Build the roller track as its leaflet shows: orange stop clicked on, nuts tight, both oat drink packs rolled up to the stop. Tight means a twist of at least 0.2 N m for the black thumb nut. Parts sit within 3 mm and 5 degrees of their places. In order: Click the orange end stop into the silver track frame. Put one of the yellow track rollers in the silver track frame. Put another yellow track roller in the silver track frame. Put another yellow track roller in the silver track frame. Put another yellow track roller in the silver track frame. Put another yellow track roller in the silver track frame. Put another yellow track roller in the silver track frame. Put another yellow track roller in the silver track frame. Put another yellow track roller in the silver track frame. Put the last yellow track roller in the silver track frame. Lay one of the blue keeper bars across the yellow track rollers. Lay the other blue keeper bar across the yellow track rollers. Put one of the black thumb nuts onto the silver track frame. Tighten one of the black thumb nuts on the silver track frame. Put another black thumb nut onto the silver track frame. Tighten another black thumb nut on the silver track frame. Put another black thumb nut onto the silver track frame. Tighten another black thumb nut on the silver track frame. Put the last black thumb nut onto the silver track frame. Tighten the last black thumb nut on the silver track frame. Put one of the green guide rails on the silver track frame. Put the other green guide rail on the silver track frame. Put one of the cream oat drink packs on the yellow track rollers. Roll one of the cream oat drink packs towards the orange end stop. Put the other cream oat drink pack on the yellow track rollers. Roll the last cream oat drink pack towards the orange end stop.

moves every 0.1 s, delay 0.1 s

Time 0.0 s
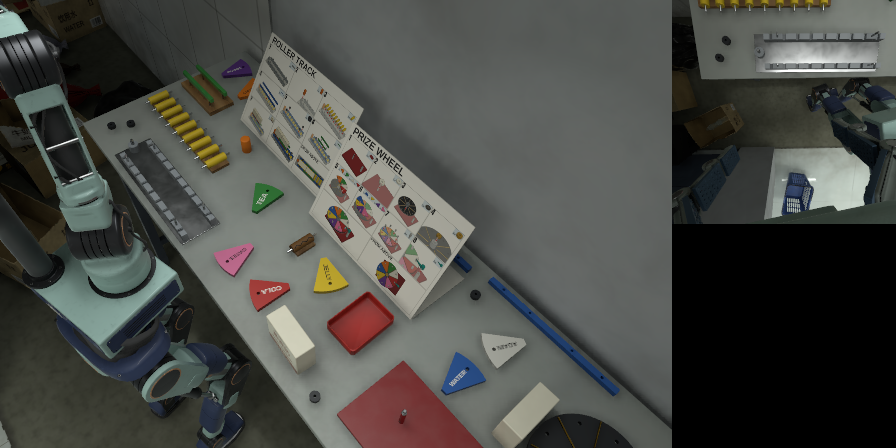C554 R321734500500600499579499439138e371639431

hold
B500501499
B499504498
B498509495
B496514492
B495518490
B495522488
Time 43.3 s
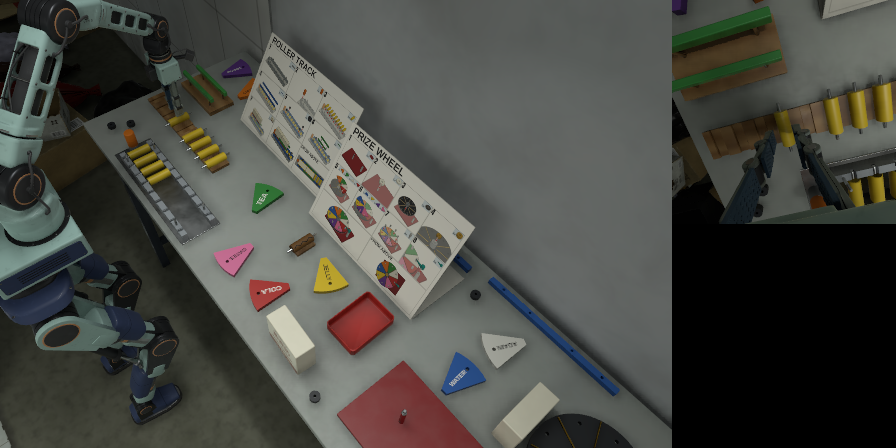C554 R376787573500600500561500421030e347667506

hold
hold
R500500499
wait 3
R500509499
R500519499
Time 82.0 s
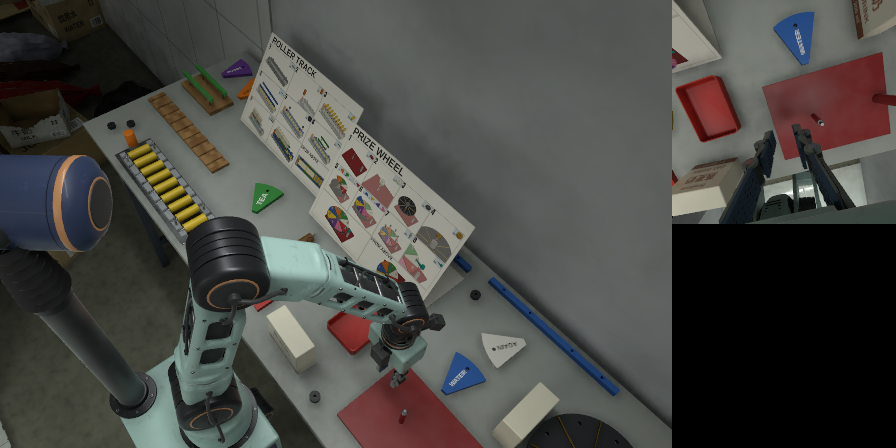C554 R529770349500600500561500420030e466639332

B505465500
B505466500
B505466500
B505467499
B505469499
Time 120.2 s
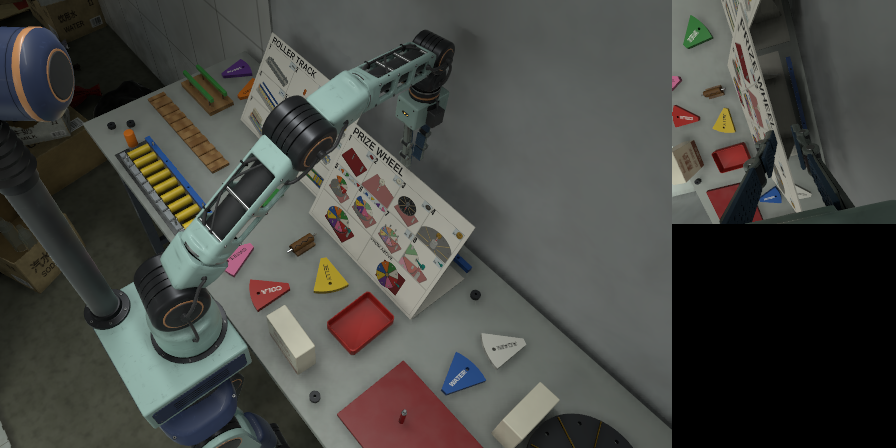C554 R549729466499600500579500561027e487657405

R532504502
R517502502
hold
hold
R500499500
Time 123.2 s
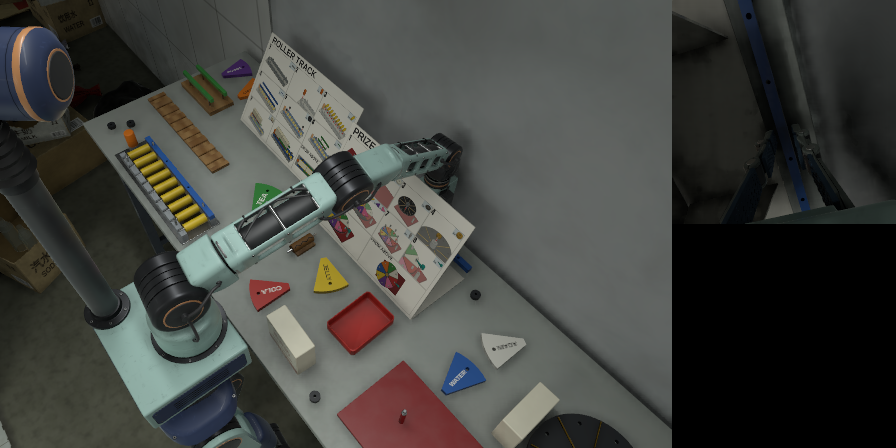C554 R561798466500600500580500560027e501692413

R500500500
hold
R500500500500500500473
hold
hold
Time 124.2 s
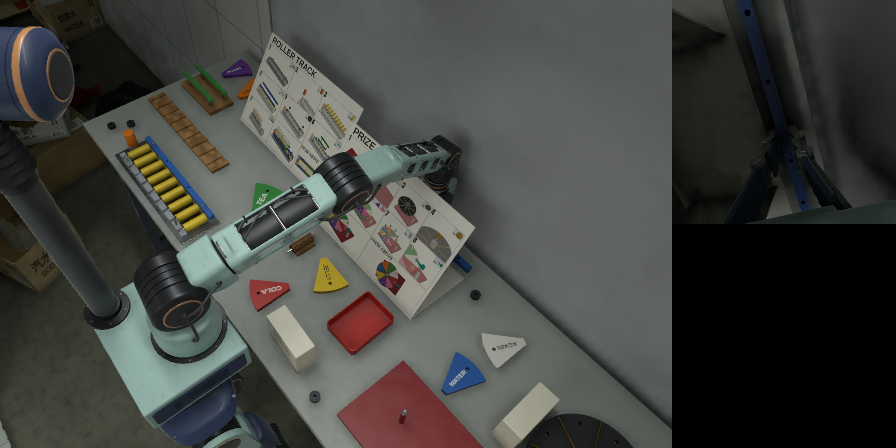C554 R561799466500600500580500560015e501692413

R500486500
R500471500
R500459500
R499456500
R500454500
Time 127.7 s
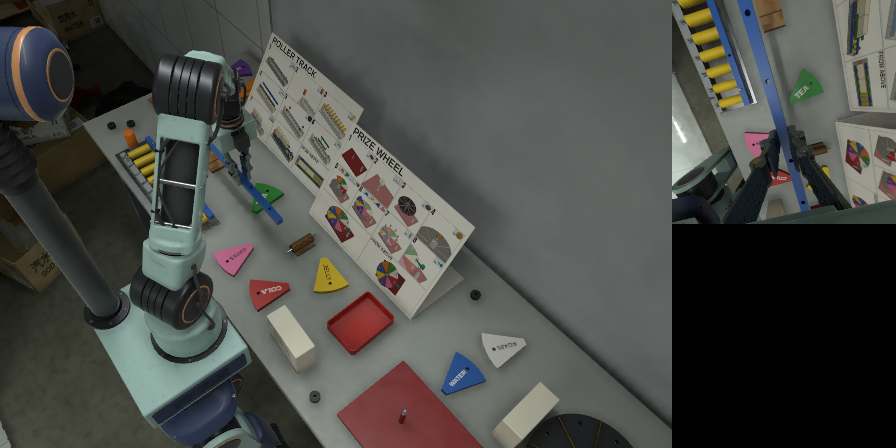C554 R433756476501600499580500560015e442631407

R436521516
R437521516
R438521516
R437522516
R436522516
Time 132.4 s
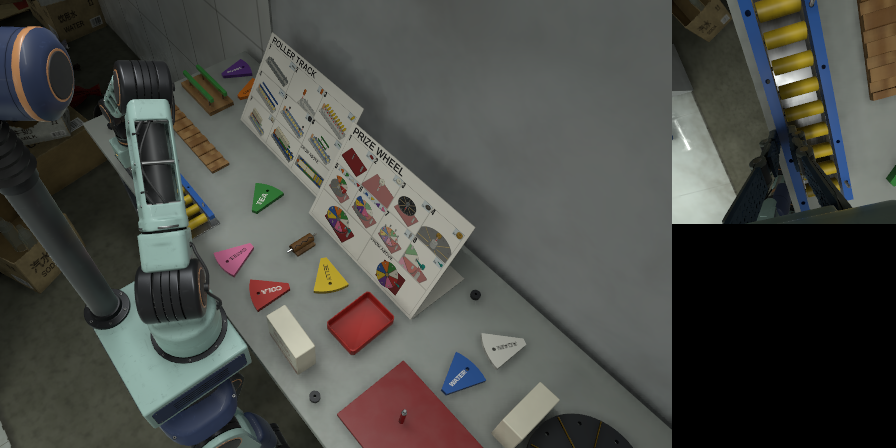C554 R373785491500600500580500561015e413656438

R500511500
R500513500
R500515500
R500516500
hold
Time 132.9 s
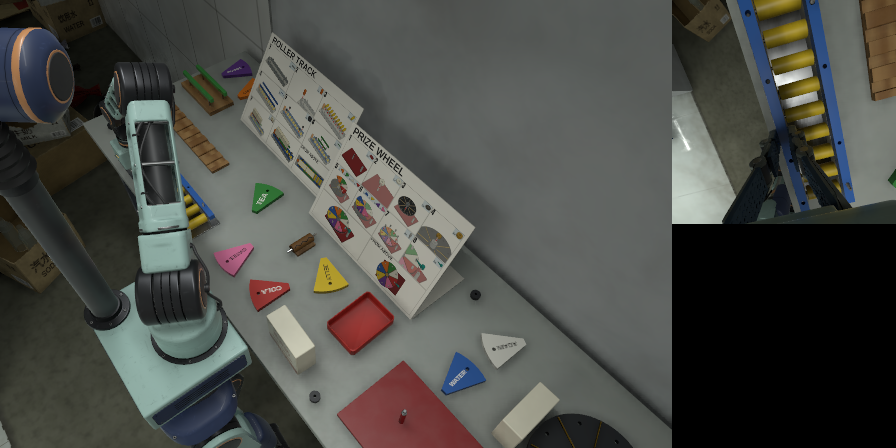C554 R373786491500600500580500561015e412657439

hold
R500507500
R500499500
R500490500
R500483499
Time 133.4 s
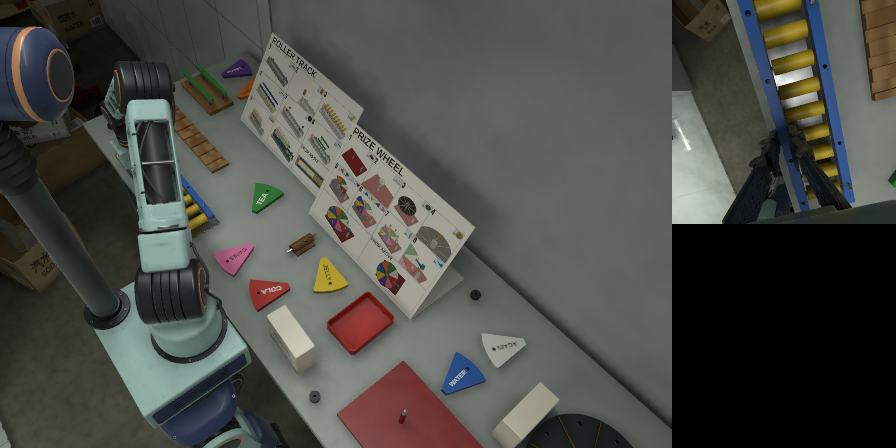C554 R373785491500600500579500561015e413656438

R500486499
hold
R500500501
hold
R500500500
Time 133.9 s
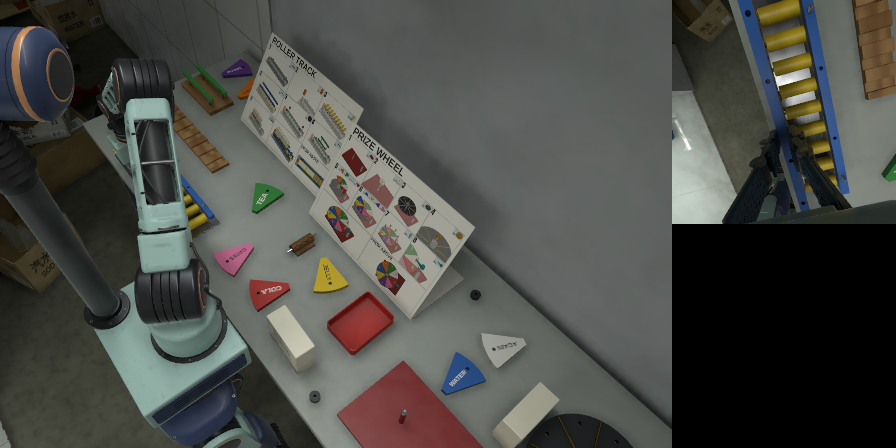C554 R373781491500600500580500561015e413654436

R500503500
R500507500
R500508501
R500507501
R500504500
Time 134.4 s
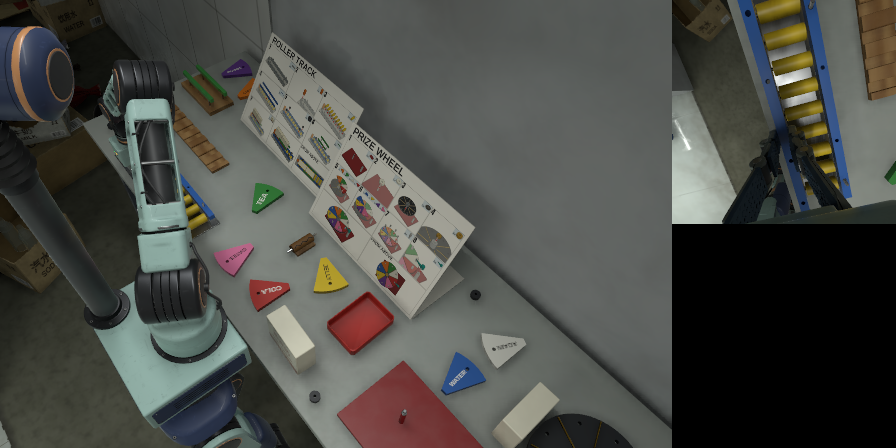C554 R373785491500600500579500561015e413656438

hold
R500500500
hold
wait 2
R500505500
R500510500
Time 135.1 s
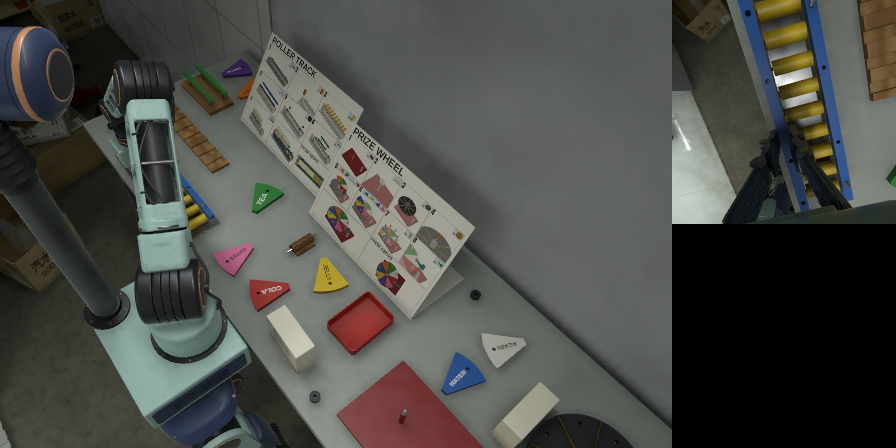C554 R372786491500600500579500561015e412656438

R500512500
R500515500
R500516500
hold
hold
R500507500
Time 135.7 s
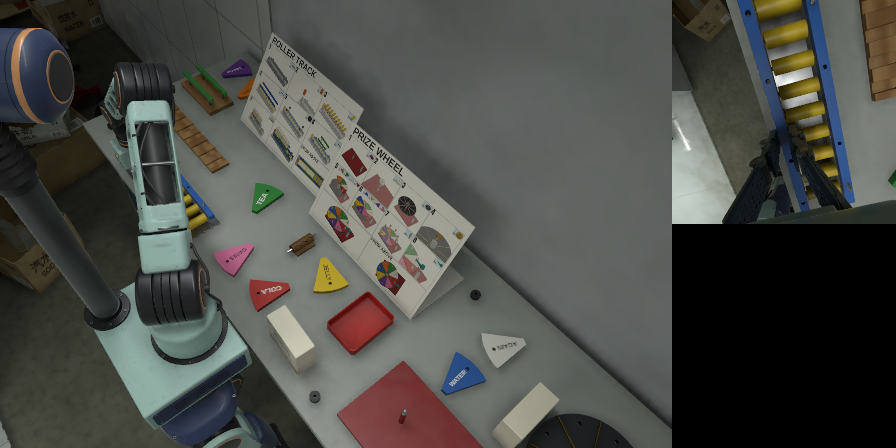C554 R373786491500600500579500561015e412657439

R500499500
R500490500
R500483500
R500486499
hold
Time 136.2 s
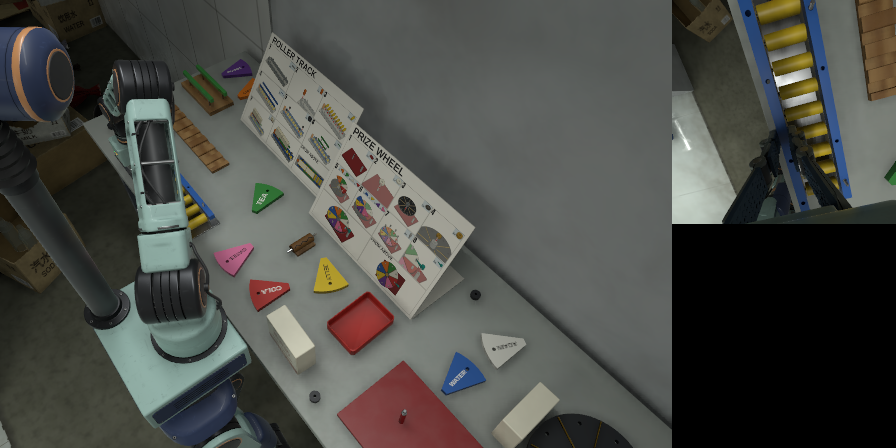C554 R372782491500600501580500561015e413654436

R500500500
hold
hold
R500503500
R500507500
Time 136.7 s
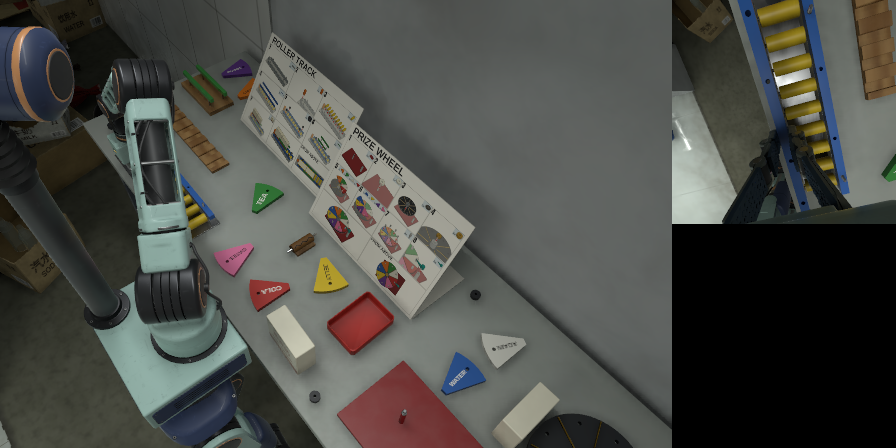C554 R372782491500600500580500561015e413654437

R500508500
R500507500
R500504500500500500500
hold
R500500500
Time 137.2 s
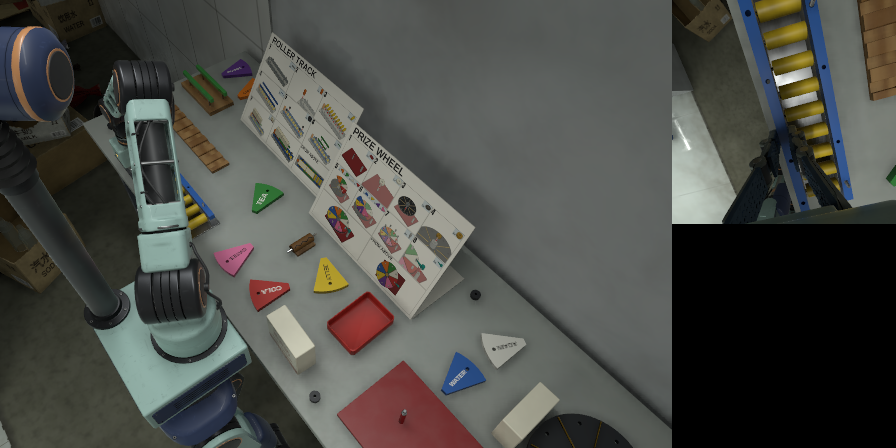C554 R372785491500600500580500561015e413656438

hold
R500501500
R500505500
R500510500
R500512500
R500512500
R500511500
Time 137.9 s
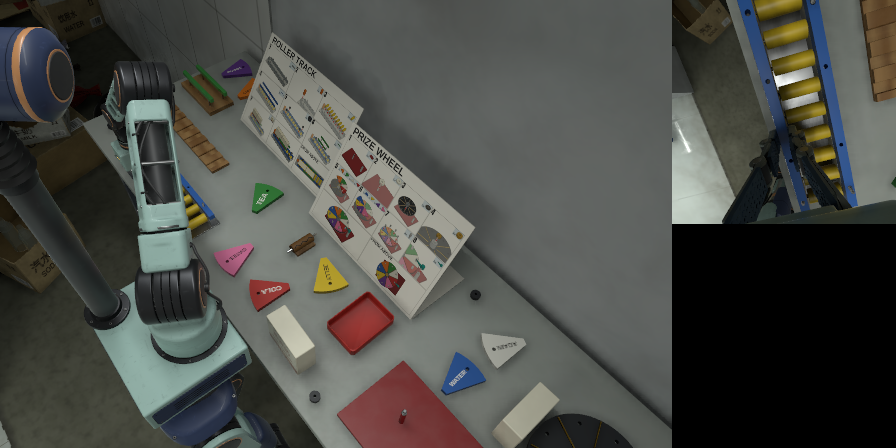C554 R373788491499600502580500561015e412657439

hold
hold
hold
R500501500501500501510
R500501500501500501509
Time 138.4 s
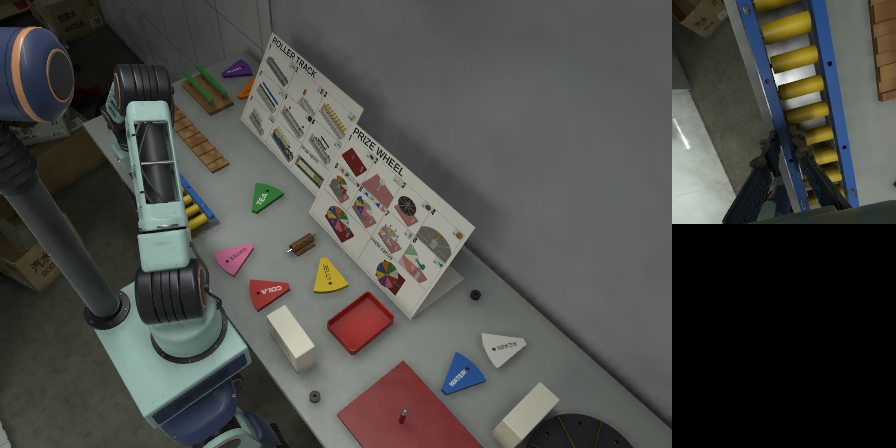C554 R372790491501600499579500561015e411660440

hold
hold
hold
R500500501
hold
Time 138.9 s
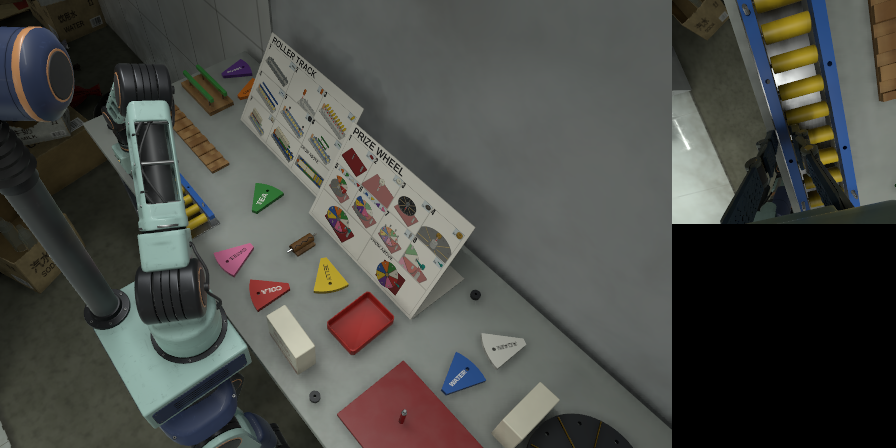C554 R373790491500600500580500561024e412659440

hold
hold
R500486500
R502473499
R511471494
R524478489499501500510
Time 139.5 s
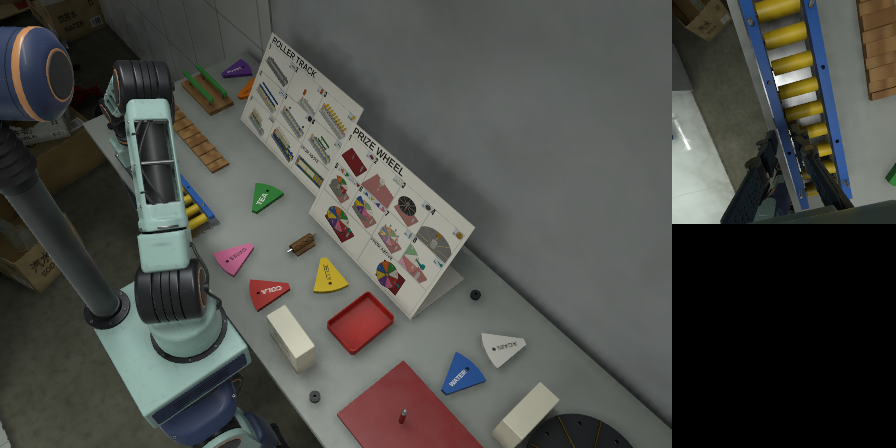C554 R374782490500600500579500561024e414653436

R540486483
R554492476500502500500
R560495472
R561495472499502500500
R562495472
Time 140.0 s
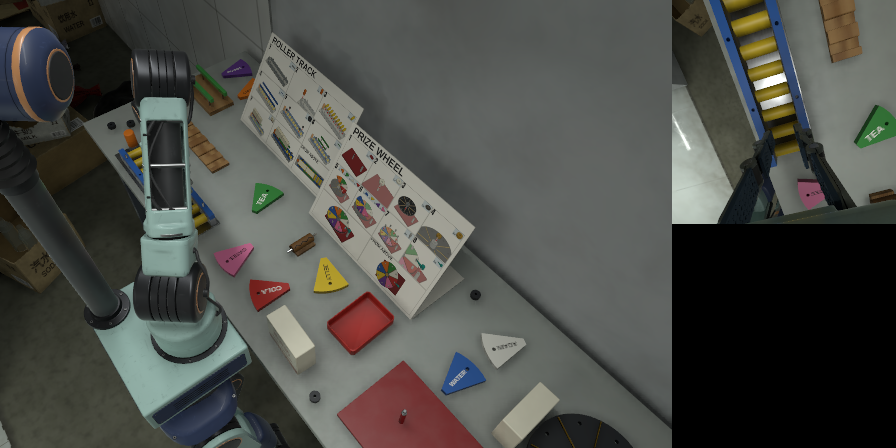C554 R402776477500600501581500558034e429640424

R562495472499502499500
R563495471
R561495472499502499500
R563495472
R561495471499502500500
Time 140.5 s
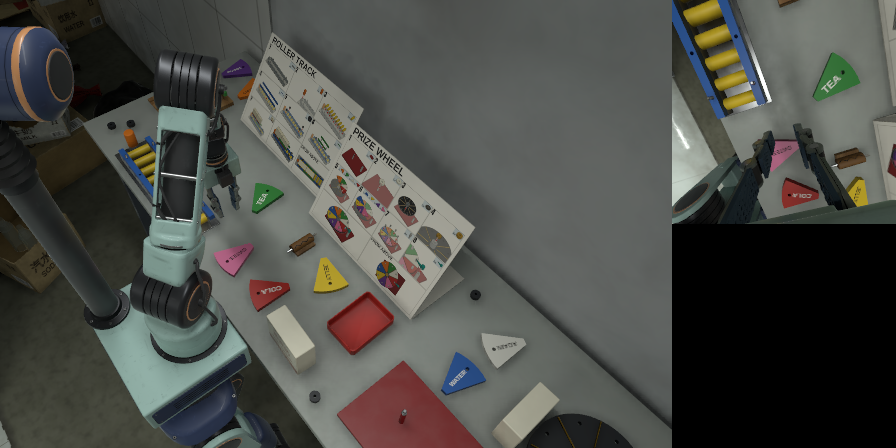C554 R436774462500600500583500556034e444632409

R560496469
R559498465
R557500463500501499500e521495473
R554501461
R553502458
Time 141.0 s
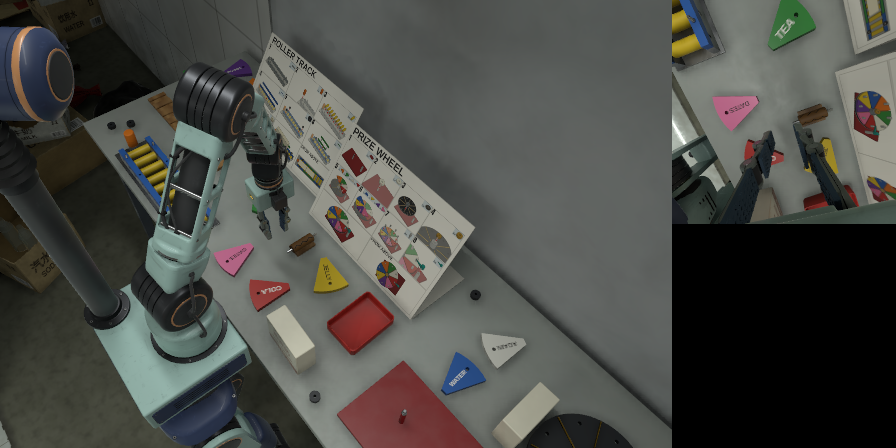C554 R467773442499600501584500554034e456629394

R553503457
R553503456
R551503457
R552503456
R552503456
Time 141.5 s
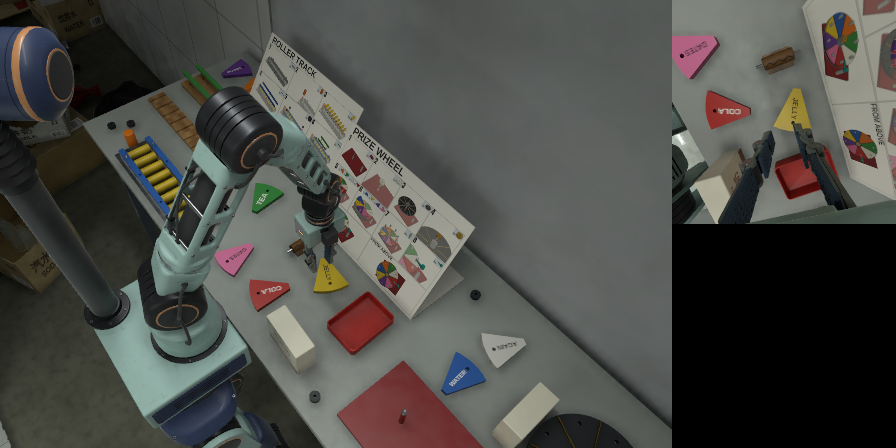C554 R495774418500600501584500554034e466630380

R553502456
R552502457
R553503456499500499500
R552503457
R554503459
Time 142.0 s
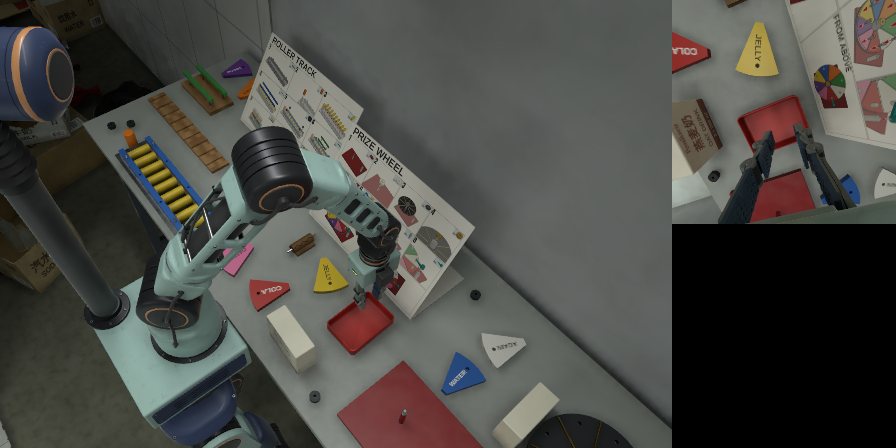C554 R523776394500600501584500554034e478635366

R556504464499500500500
R559506478
R559508495
R558509512
R556510524
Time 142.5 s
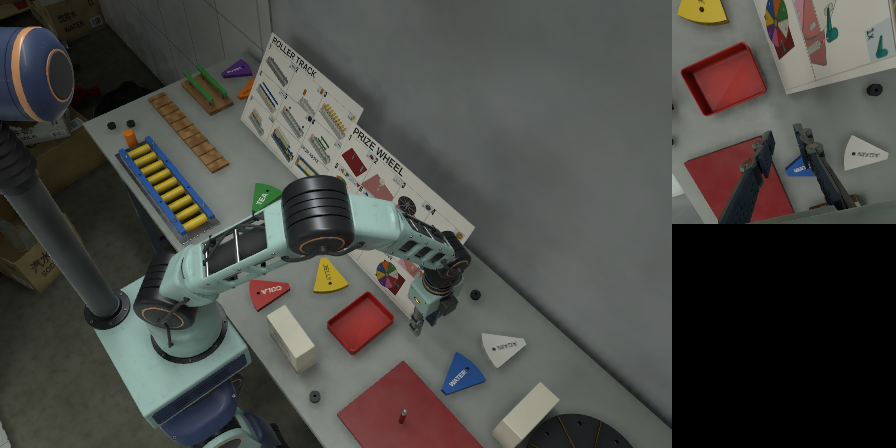C554 R555779385499600500584501554034e494651360

R552511531
R553511534500500498500
R553511534
R550511534
R536512533
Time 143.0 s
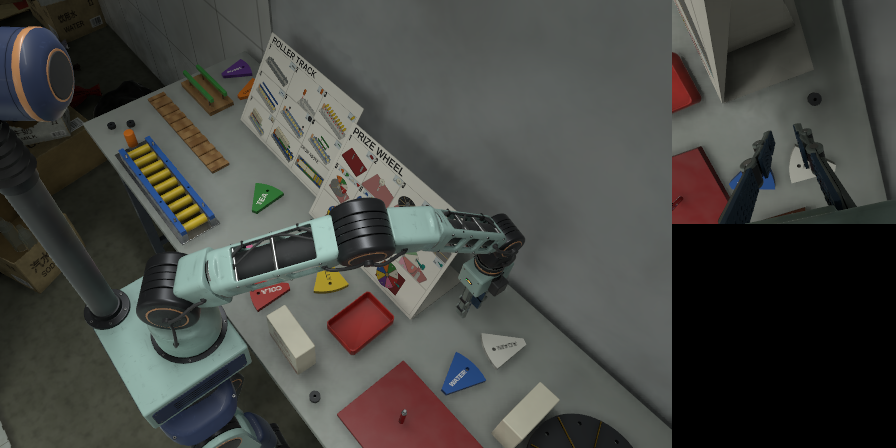C554 R583785401499600500584501554034e509676372

R520512533
R507511530
R500510526
R498506516
hold
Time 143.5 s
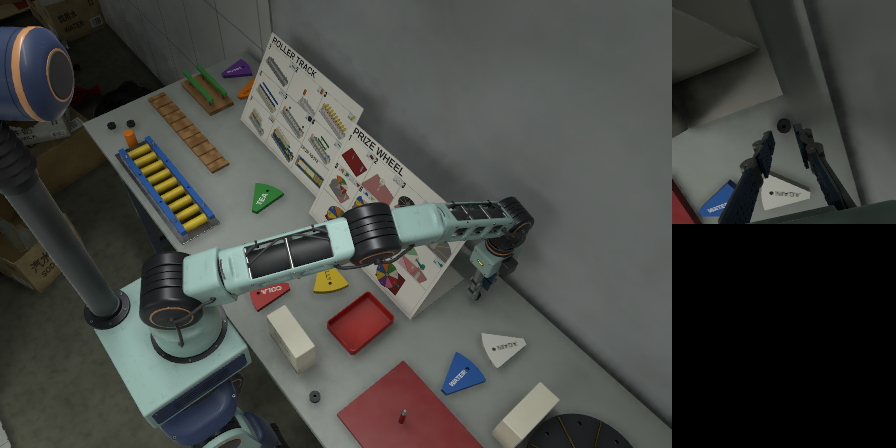C554 R587791414500600500584501554034e512689382

hold
hold
R500509500
R500517500500501500500
R500519500
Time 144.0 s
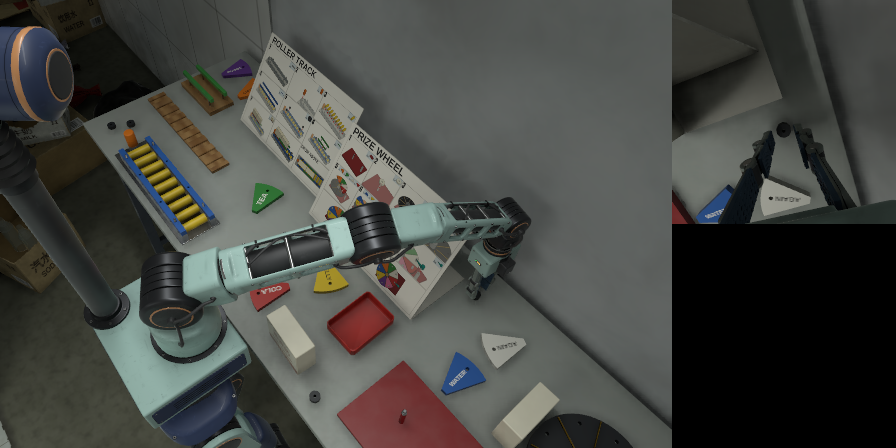C554 R587795414500600500584500554034e512690382

R500516500
R500510500
hold
R500500500
R500499500500500500482
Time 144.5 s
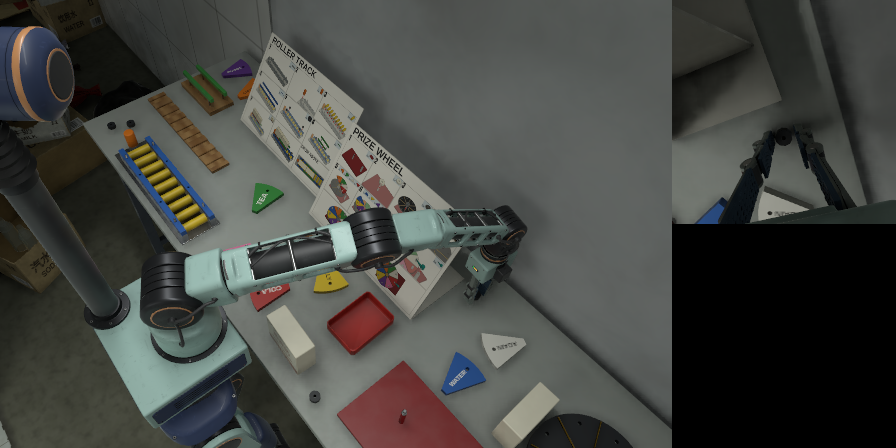C554 R587799414500600500585500553034e513693383

hold
hold
hold
hold
hold
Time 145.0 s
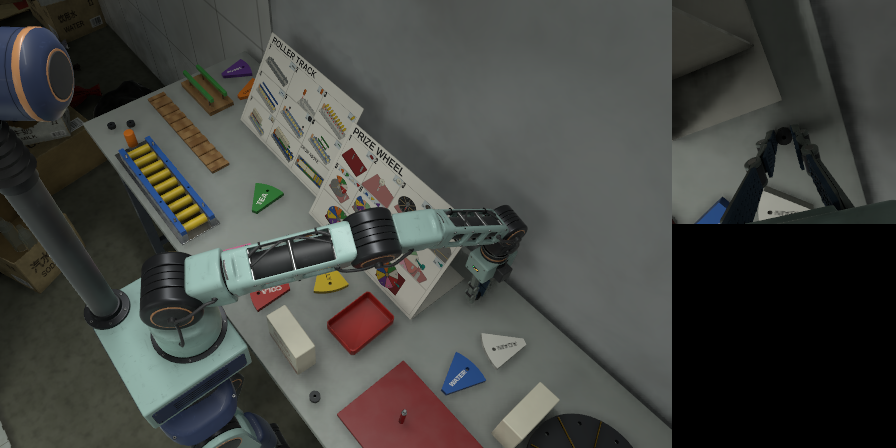C554 R587799414500600500585500553025e513693383

hold
hold
R500489497
R501478493
R502475483
R500481474
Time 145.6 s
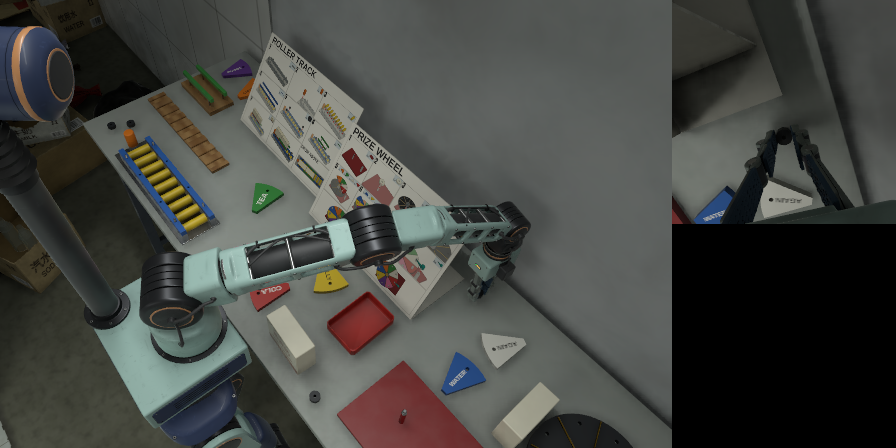C554 R588792411500600500584500554025e512688380

R486485469500498500500
R468487468500495500500
R454487467500493500500
R445486464500491501500
R442488464500491502500
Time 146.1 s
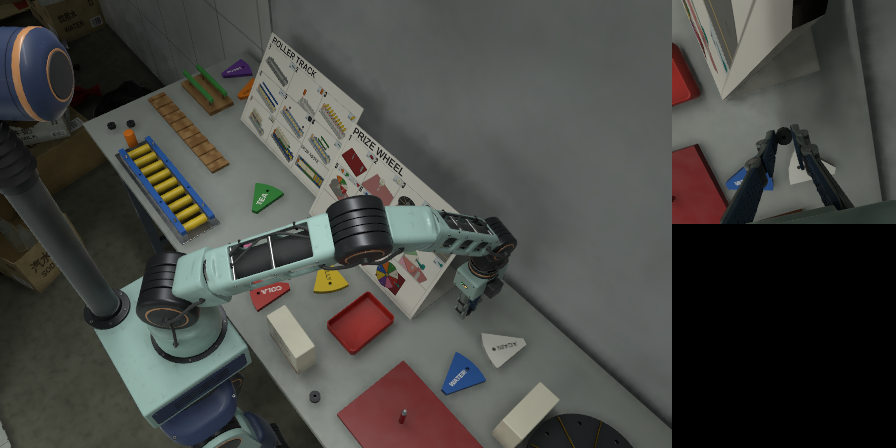C554 R570784393502600500579498562025e502662365

R441488466499490502500
R437489476499486502500
R434490490499481502500
R438493511499475502500
R442496530499470502500
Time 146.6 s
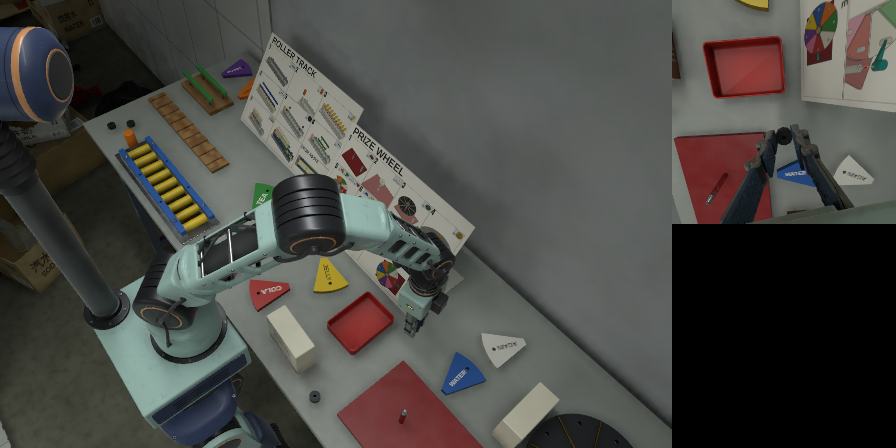C554 R537778385502600500556499583025e484641358

R445498542499468502500
R448498545500468501500
R449499547500468501500
R450499546500468501500
R449499547500467501500
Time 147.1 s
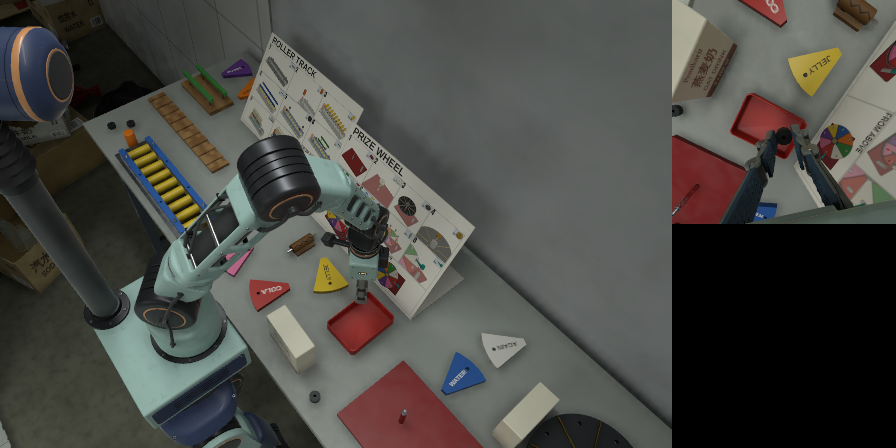C554 R508777410501600500499500600025e476635369

R450498546500468501500
R448498547500468501500
R448498546500468501500
R447499544500467501500
R446500542501466501500
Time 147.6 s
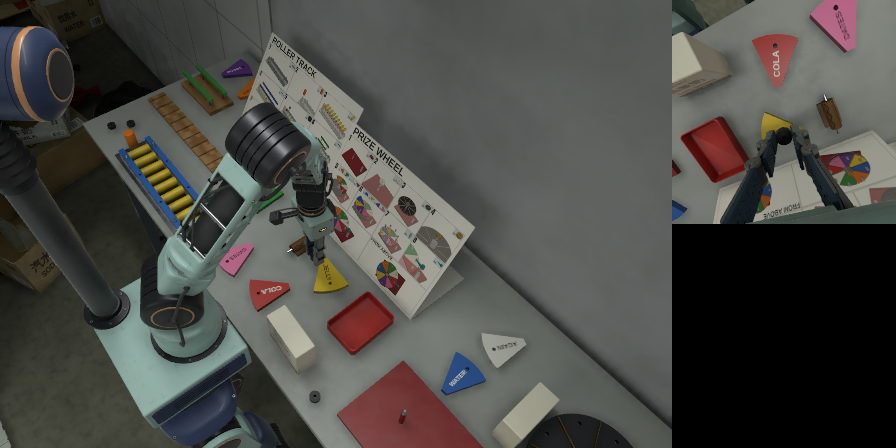C554 R480776434501600499442501581025e473634383

R444501539501465501500
R443501537500464501500
R442501536500463501500
R441502536500463501500
R441502535500463501500
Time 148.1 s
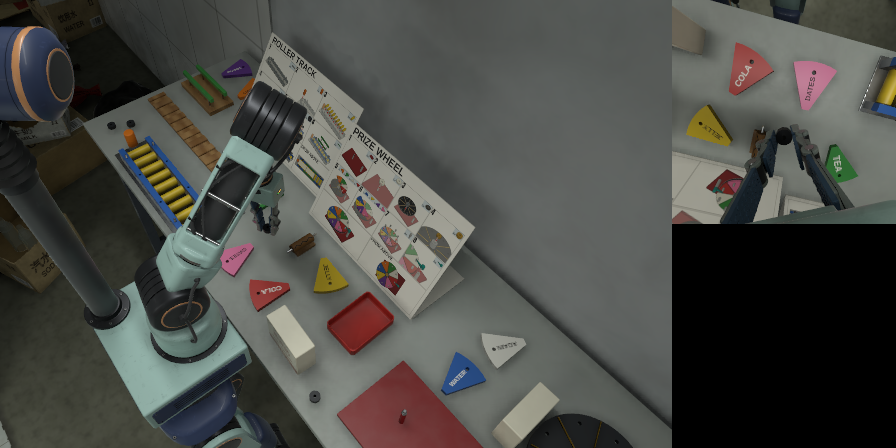C554 R449776455500600499403501525025e472640402

R441501535501464501500
R440501536501463501500
R442501535501464500500
R448501531501467500500
R455502526501472501500
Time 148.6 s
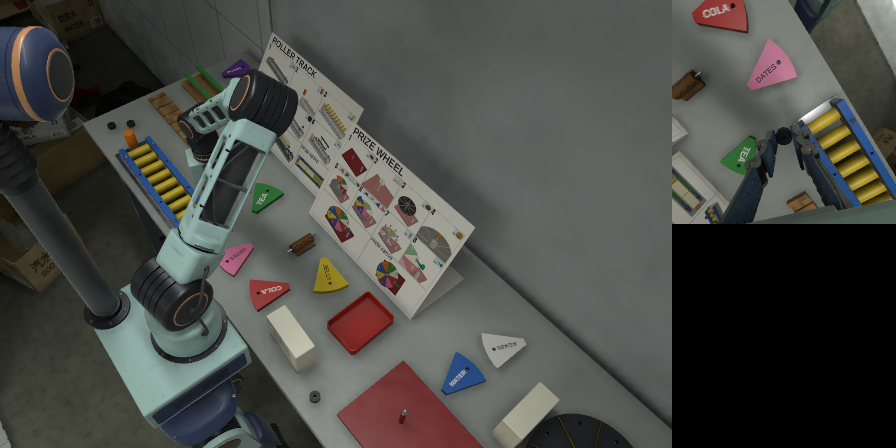C554 R418777474501600500409500459025e465652424

R470508517500482501500
R484514509500490500500
R494511504
R498504501501499501500
hold
